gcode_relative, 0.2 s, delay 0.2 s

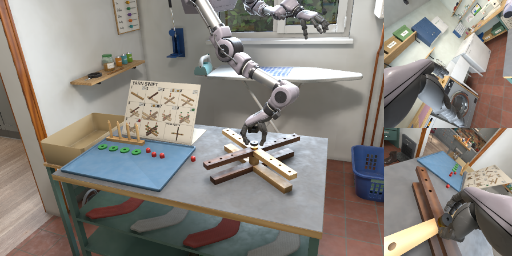R 415 -379 122, 1 0 -100, -98 -19 -1, 41, tips 15 19 124, 23 74 125, 5 75 125, -11 40 66, -27 37 59. L 419 317 436, 42 2 -91, -80 47 -36, 96, tips 15 12 123, 26 -105 124, 5 -106 125, -16 -106 122, -40 -102 103. Base. Camera 886 -1393 691, -56 72 -41, 81 58 -7

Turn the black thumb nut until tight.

T1 G91 G1 X0.7 Y-0.1 Z-0.1 A-0.5 B0.0 C21.4 S40.9
